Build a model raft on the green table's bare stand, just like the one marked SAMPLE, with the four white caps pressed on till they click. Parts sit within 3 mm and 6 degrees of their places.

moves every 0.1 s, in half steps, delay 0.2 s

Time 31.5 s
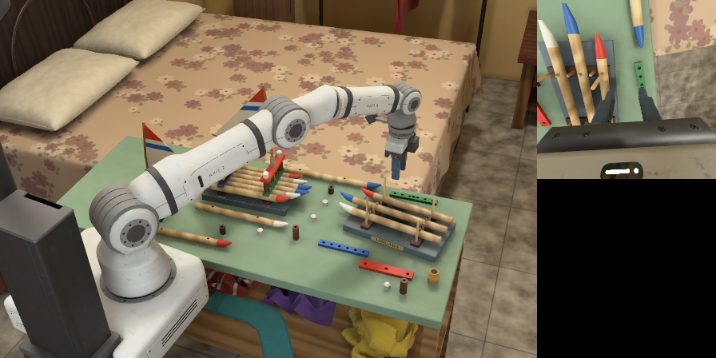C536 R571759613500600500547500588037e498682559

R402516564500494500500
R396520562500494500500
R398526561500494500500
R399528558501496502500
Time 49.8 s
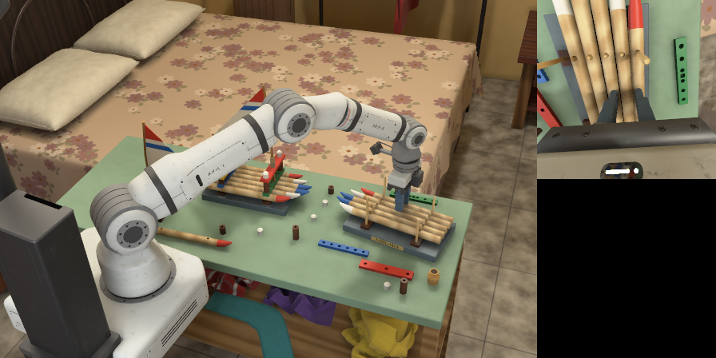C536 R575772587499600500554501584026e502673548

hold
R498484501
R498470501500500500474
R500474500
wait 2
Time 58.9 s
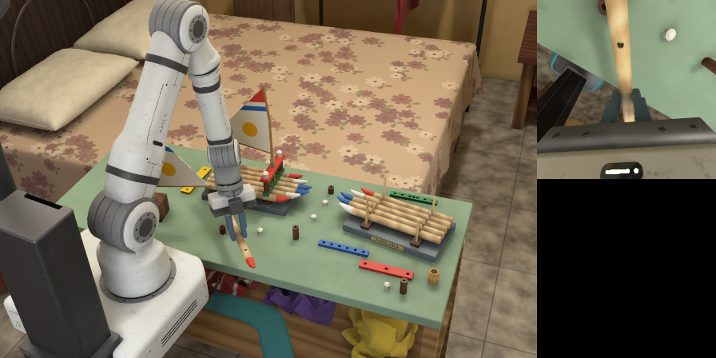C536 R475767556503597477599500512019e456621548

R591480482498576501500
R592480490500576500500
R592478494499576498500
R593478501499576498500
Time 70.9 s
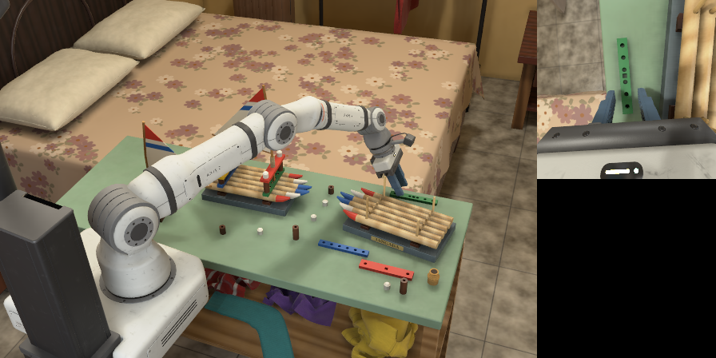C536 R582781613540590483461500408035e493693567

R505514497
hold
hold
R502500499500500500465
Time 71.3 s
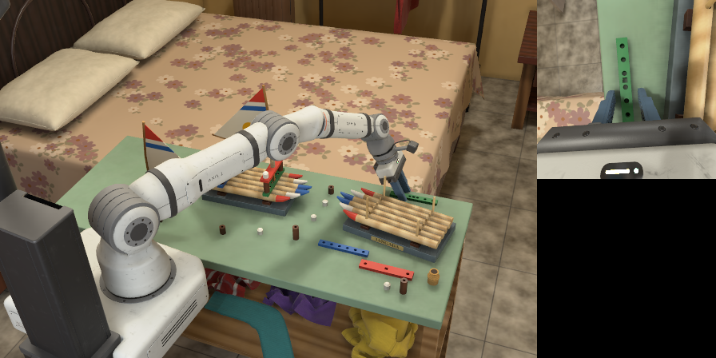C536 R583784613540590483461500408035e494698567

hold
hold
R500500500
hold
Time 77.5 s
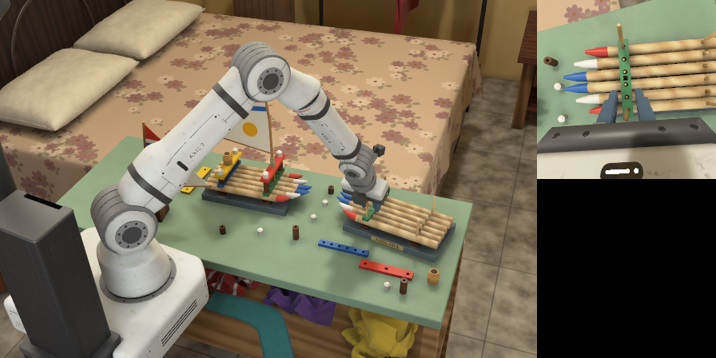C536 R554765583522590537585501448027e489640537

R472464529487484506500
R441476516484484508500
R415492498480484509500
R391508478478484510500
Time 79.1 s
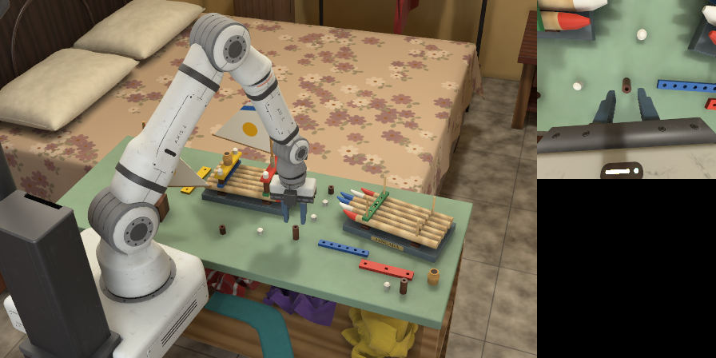C536 R504771575500600500597500476034e471629547

hold
R500502500
R502516499498500501500
R502530499499500503500
R500534500
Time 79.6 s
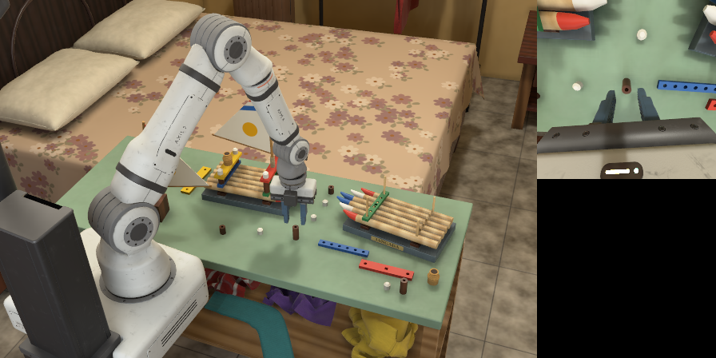C536 R504772575500600500597500476034e472631548

R500532500
R500522500
R500514500
hold
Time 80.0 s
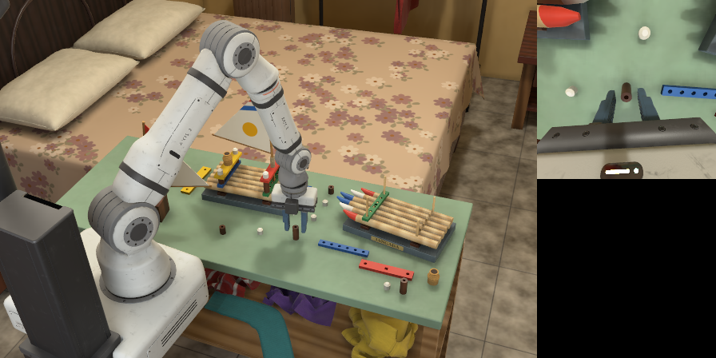C536 R504779575499600500597501476034e475635551

R499502498
R499500498500500500466
hold
hold
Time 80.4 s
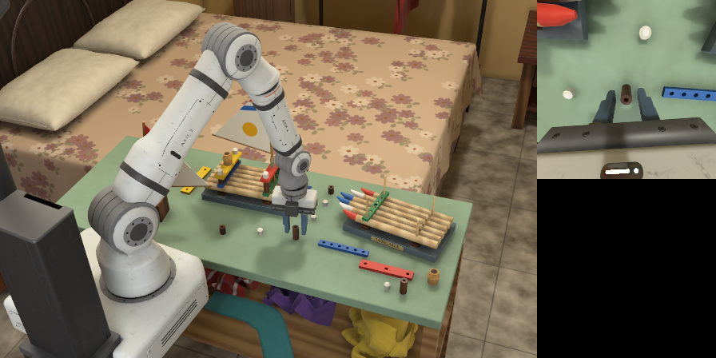C536 R504780575499600500597501476031e476636551

hold
hold
hold
hold
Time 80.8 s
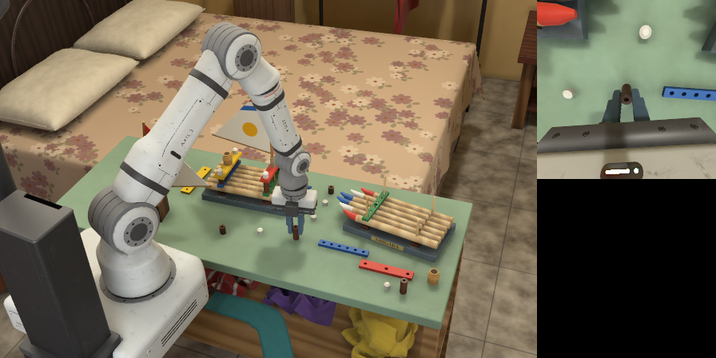C536 R504780575499600500597501476016e476636551

hold
R509474500
R525446502500498500500
R556428502500492500500
R586424504500488500500
R603422507500488500500
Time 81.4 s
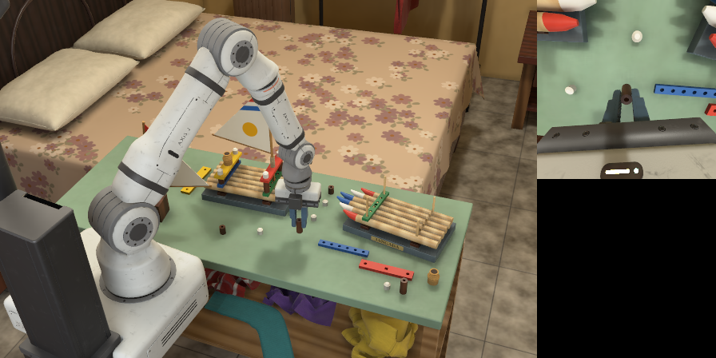C536 R510770575499600500598501479016e474631546

R605424506500486500500
R605424506499486498500
R602428505499488498500
R588440505500490500500
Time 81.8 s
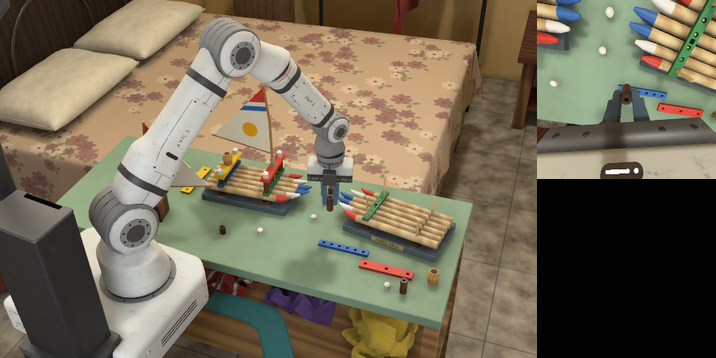C536 R535751577499600500599501490016e477630540

R570454503500492500500
R549472501
R532486503500498500500
R519498502500498500500
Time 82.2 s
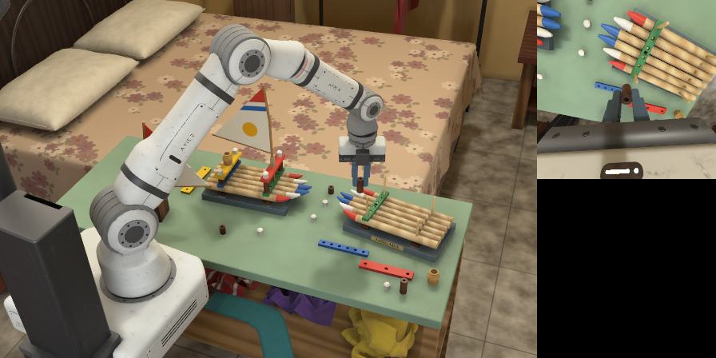C536 R549743577499600500600501495016e481633539

R509506500
hold
hold
R500500500
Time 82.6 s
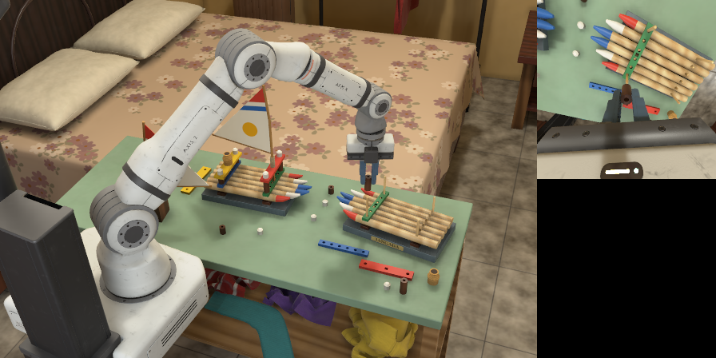C536 R551743577499600500600501496016e483635539

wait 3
R499512498
R499526498
R499530498
R499526498
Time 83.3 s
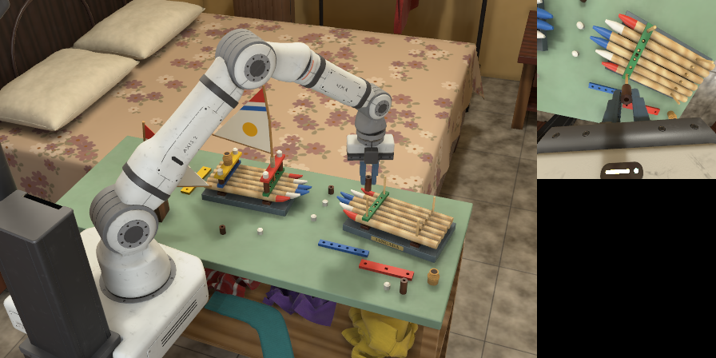C536 R551746577499600500600501496016e484636540

R499520498
R500516500
R502520499
R502526499
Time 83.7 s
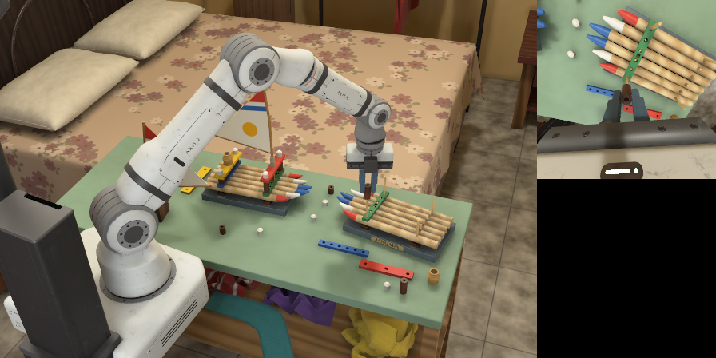C536 R551750577499600500600501496016e485638540

R500534500
R500538500
R500542500
R499540498
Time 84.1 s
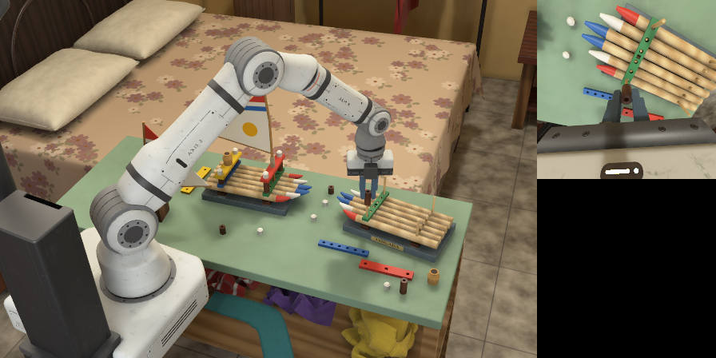C536 R551758577499600500600501496016e488642542

R500528500
R500514500
R500504500
hold
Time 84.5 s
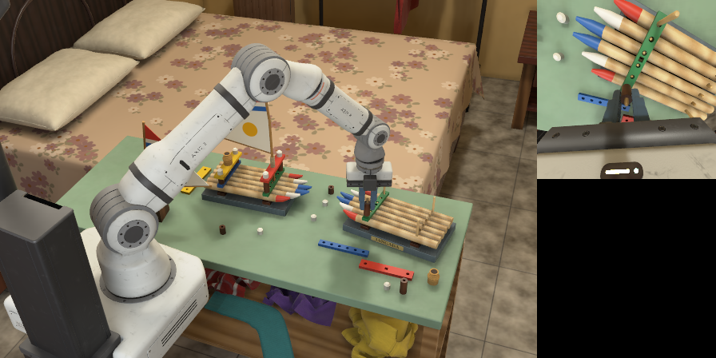C536 R551764577498600500600501496016e490645543

hold
R500498500500500500510
hold
hold
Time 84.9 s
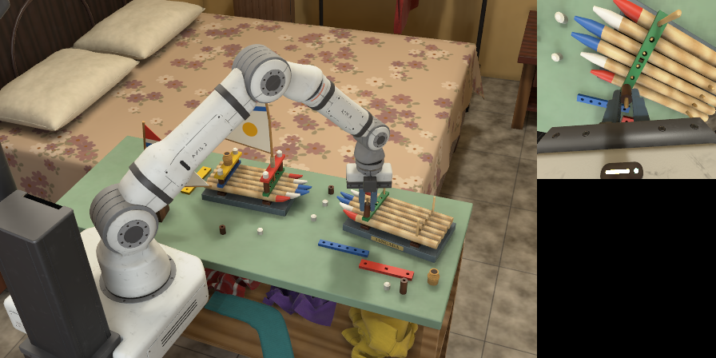C536 R551764577499600500600501496020e490645543

hold
R499496498
R498480492
R497464479
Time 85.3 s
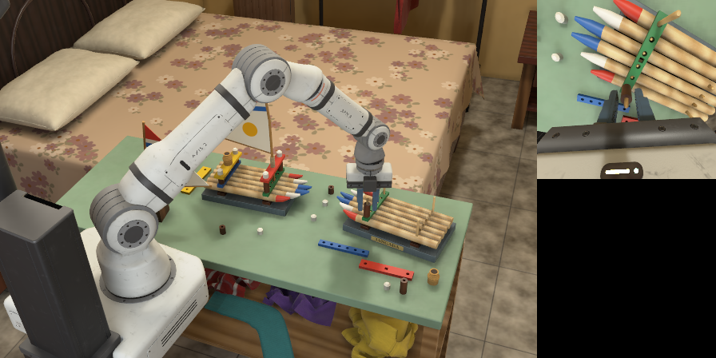C536 R551764577498600500600501496026e490645543

R493474442500498500500
R487496402500496500508
R492512384500496500500
R501518385499496498500
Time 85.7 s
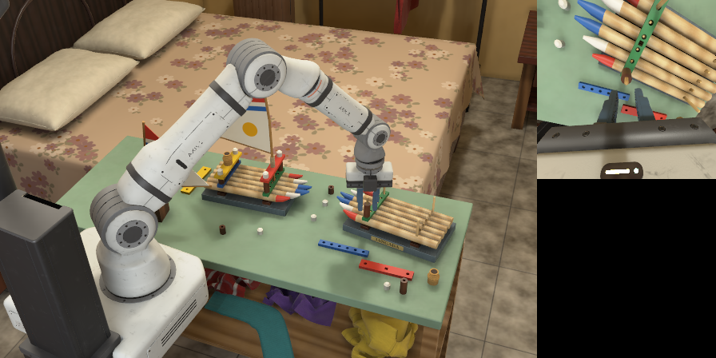C536 R549760562499600500600501497026e488638536

R518522388499496498500
R538522392499496498500
R555522399500496500500
R562520411500496500500
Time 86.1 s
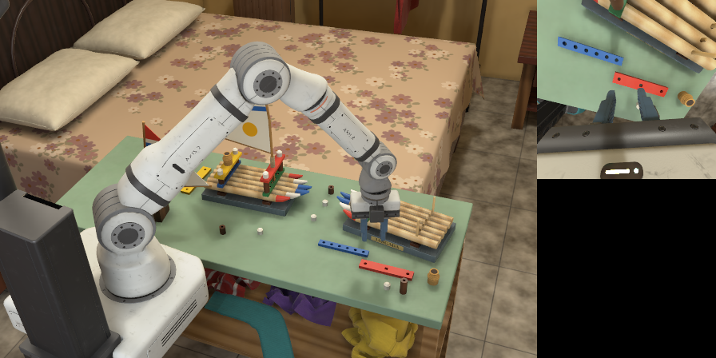C536 R554765538500600500600500500034e492638523

R554520431
R541518450499498498500
R526514470
R516512482
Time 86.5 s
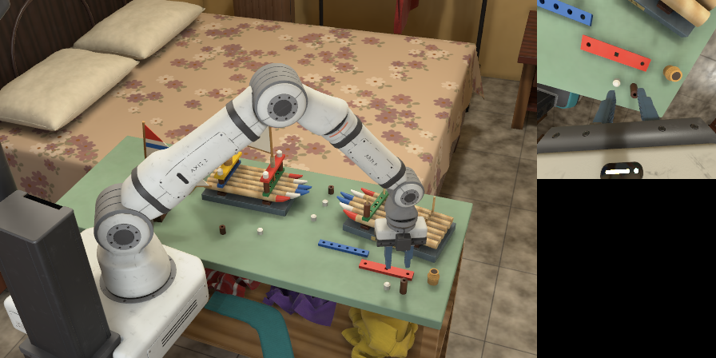C536 R564768525500600501600500502034e499644515

R507510490
R502508495
R501504497
hold
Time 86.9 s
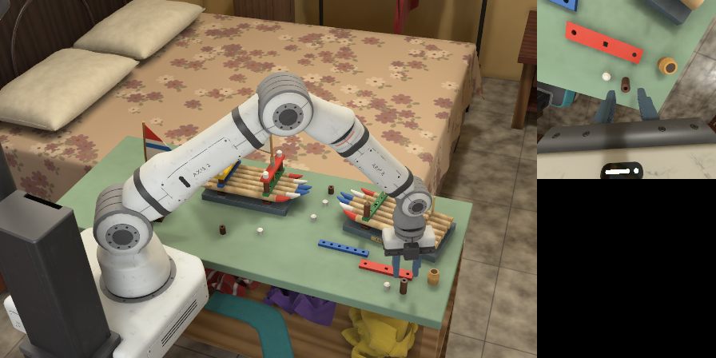C536 R566771522500600500600500502034e501647513

hold
hold
R497514504498498501500
R496530506
R498536505501500502500
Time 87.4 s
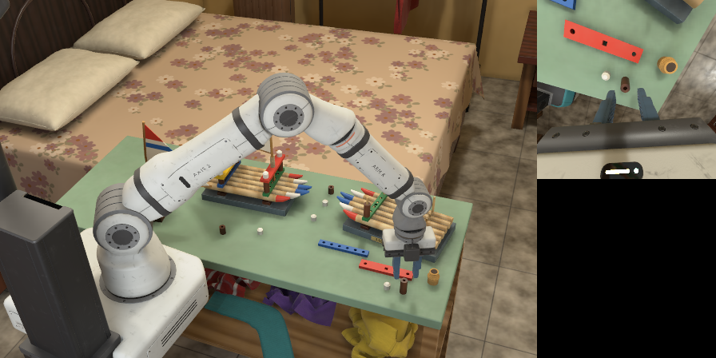C536 R566772522500600500600500503034e502648514

R499532503
R500522500
R500514500
R500508500
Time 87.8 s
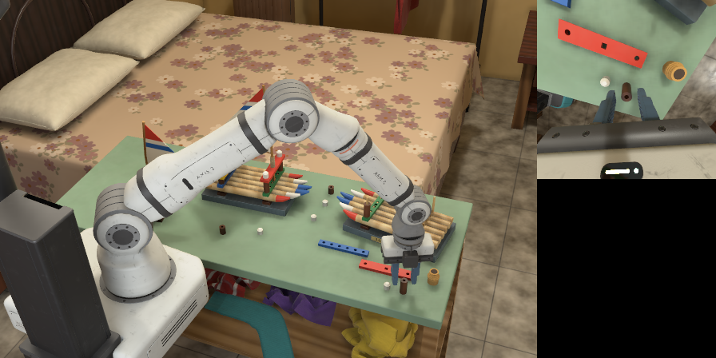C536 R566778523499600500600501503034e504652514

hold
hold
R500498500500500500466
hold
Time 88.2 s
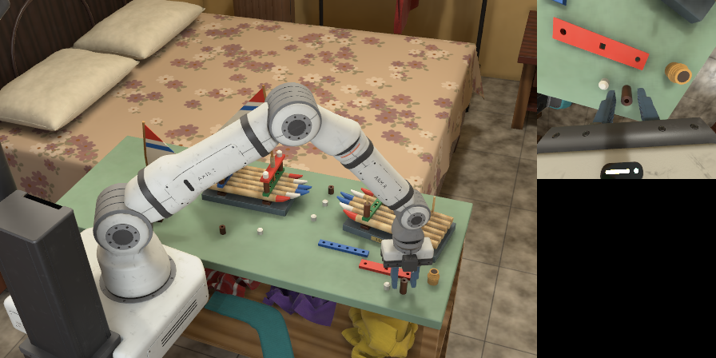C536 R566780523499600500600501503034e505653514

hold
hold
hold
hold
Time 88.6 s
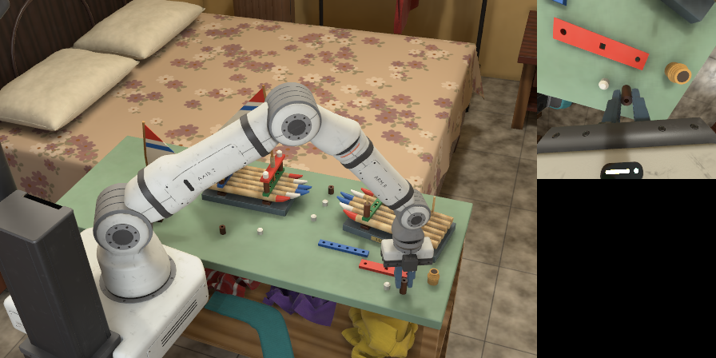C536 R566780523499600500600501503016e504653514

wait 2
R501476511
R500452529
R497440565500502500500
R497442597
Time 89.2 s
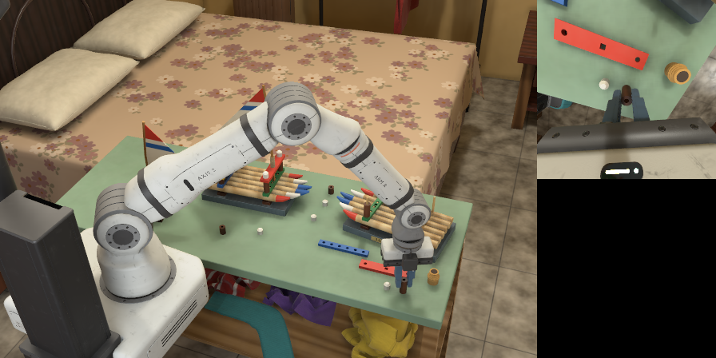C536 R566776525499600500600501503016e503650516

R498446614500502500500
R497448616500504500500
R497450616
R500450617501504502500
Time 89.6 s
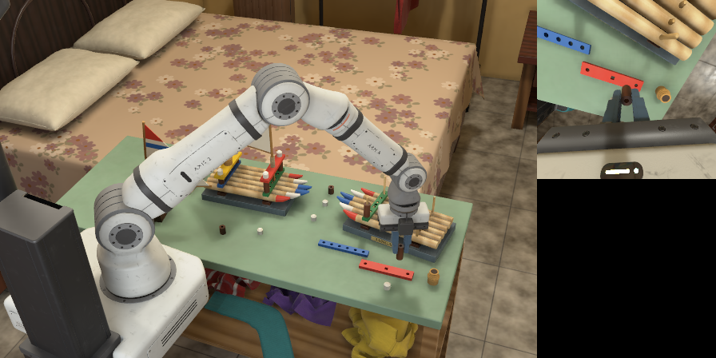C536 R566763549500600500600500501016e497645527

R500450617
R497450616502504499500
R497452616502504499500
R498454614
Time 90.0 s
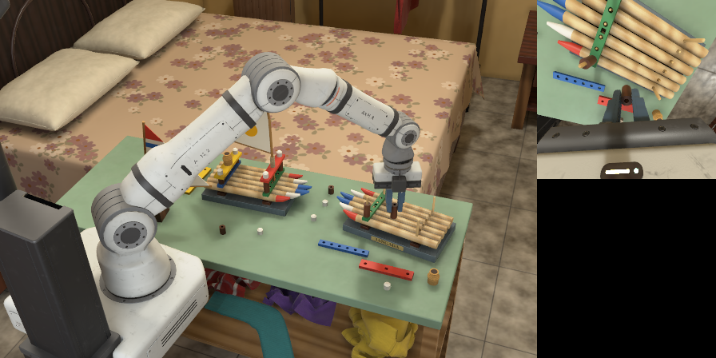C536 R565752574499600500600501498016e493647539

R498464596500502500500
R497474574
R500484551502502499500
R500494533
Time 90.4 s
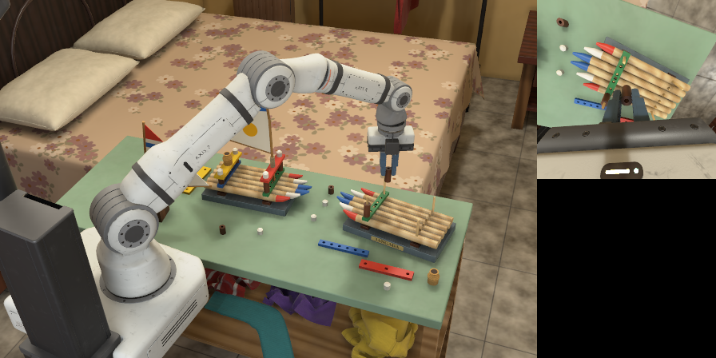C536 R565744595499600499600501496016e492652549

R500500518
R500504509
hold
R501502502
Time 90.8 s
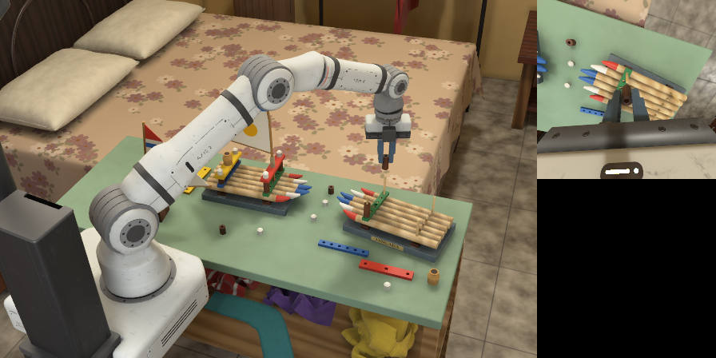C536 R565743600500600500600500496016e492655551

R500500500
hold
hold
hold
R502512499
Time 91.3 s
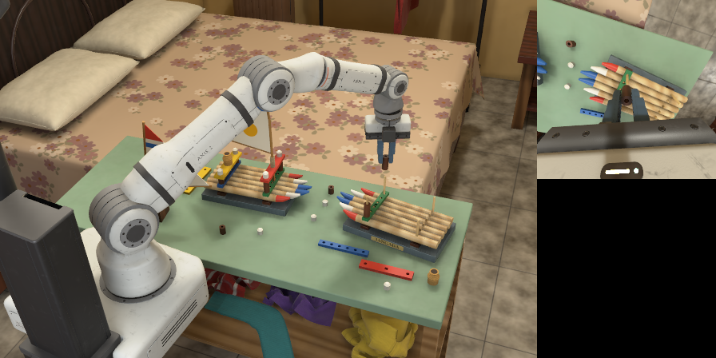C536 R565744600500600500600500496016e492655552

R502526499
R502528499
R500524500
R499518498
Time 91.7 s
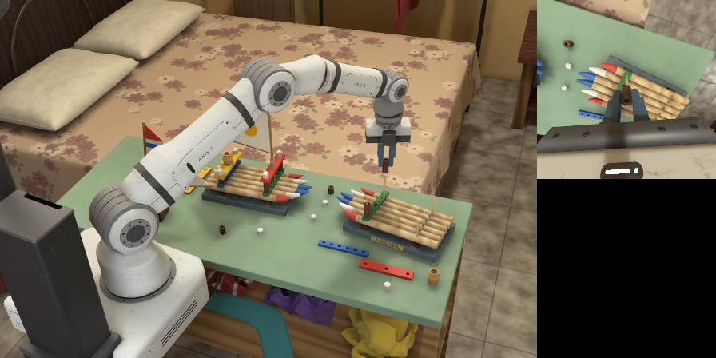C536 R565748600500600500600500496016e493657552

R500516500
R500520500
R500526500
R499534498
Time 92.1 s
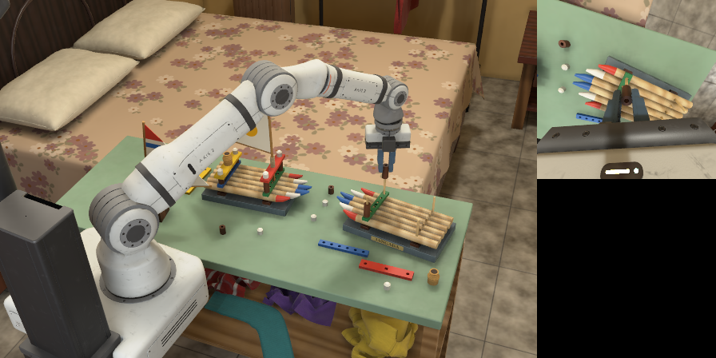C536 R565753600500600500600500496016e493659552

R499540498
R499542498
R500540500
R500528500
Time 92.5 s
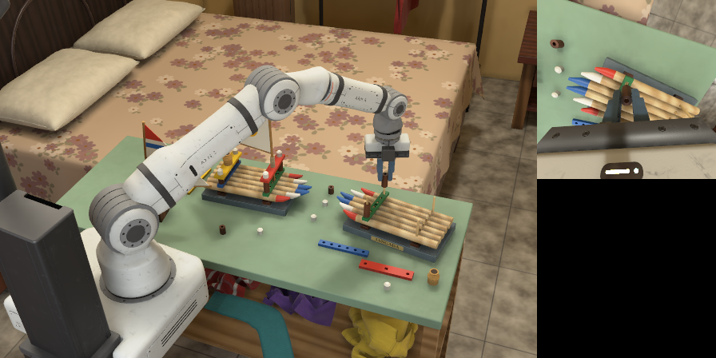C536 R565761600500600500600500496016e495663553

R500514500
hold
hold
R500500500
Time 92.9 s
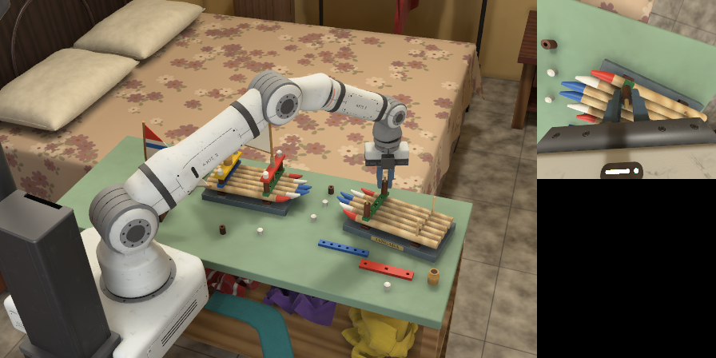C536 R565765600500600500600500496015e496666554

hold
R500500500500500500511
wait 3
R499494498
R498472492500496500500
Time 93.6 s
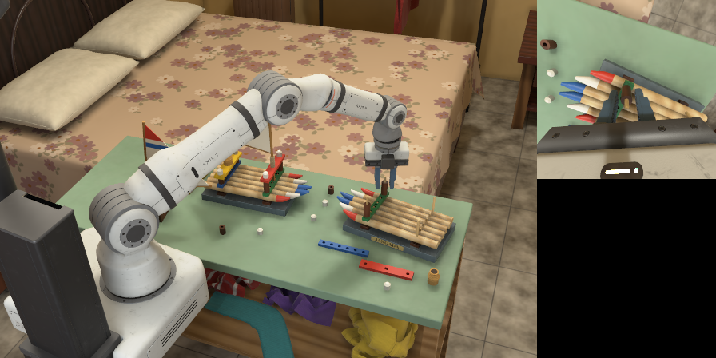C536 R565765600500600500600500496026e496666554

R494448478500488500509
R487434444500472500500
R477436409500456500500
R465448393500442500500
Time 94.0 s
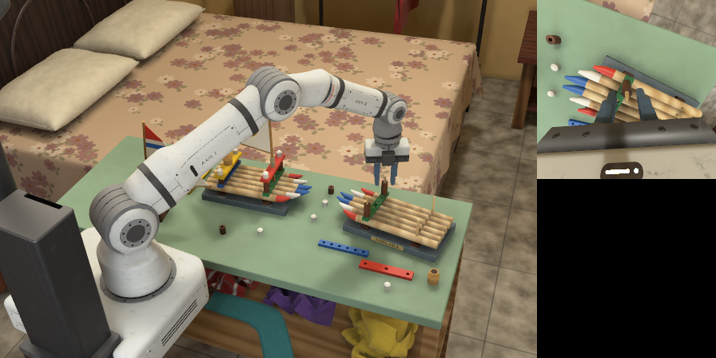C536 R564756594500600500600500506035e493656550

R450468393497434499500
R428500408497430499500
R412532424498428501500
R409562443498430501500
